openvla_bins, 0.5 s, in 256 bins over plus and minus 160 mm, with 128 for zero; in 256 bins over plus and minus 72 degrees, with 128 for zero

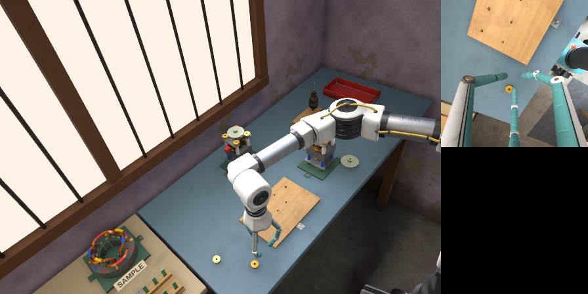R 133 319 1029, 17 72 68, 64 44 -63, 37, tips 0 -25 199, 22 12 199, -22 13 200. Base. Camera 1004, -15 -72 -68

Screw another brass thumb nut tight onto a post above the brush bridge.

114 149 121 128 128 128 55 128 128 128 128 128 128 128 128 128 128 128 128
